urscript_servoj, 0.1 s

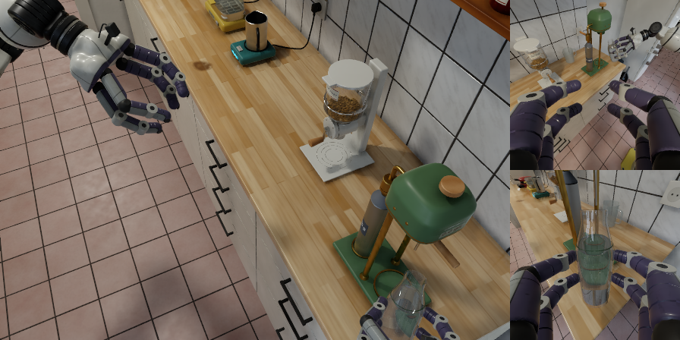R joints 84 36 -71 53 121 -57 37, 1066 -298 151, 46 73 -50, 84 -54 -1, 73, tips 29 -49 235, 29 50 234, -29 50 234, -29 -49 234. L joints 106 61 -65 119 -86 69 -64, 683 251 434, 64 -52 -56, -63 -77 0, 60, tips 30 43 234, 29 -43 235, -29 -43 234, -29 43 234. Torso joints 547. Camera 649 -522 1116, 19 60 -78, 95 -32 -1
servoj([1.4727, 0.6327, -1.2445, 0.9239, 2.1198, -0.9974, 0.6490]) # right
rq_move(162) # right
set_thumb([0.029, -0.049, 0.235]) # right
set_index([0.029, 0.050, 0.234]) # right
set_middle([-0.029, 0.050, 0.234]) # right
set_ring([-0.029, -0.049, 0.234]) # right
servoj([1.8541, 1.0676, -1.1261, 2.0725, -1.4944, 1.1981, -1.1176]) # left
rq_move(179) # left
set_thumb([0.030, 0.043, 0.234]) # left
set_index([0.029, -0.043, 0.235]) # left
set_middle([-0.029, -0.043, 0.234]) # left
set_ring([-0.029, 0.043, 0.234]) # left
set_torso([0.547])

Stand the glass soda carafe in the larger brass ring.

servoj([1.5191, 0.5791, -1.2883, 0.8694, 2.0648, -1.0201, 0.7001]) # right
rq_move(181) # right
set_thumb([0.029, -0.025, 0.229]) # right
set_index([0.029, 0.016, 0.226]) # right
set_middle([-0.029, 0.017, 0.226]) # right
set_ring([-0.029, -0.016, 0.226]) # right
servoj([1.8543, 1.0684, -1.1251, 2.0750, -1.4947, 1.1961, -1.1163]) # left
rq_move(178) # left
set_ring([-0.029, 0.042, 0.235]) # left
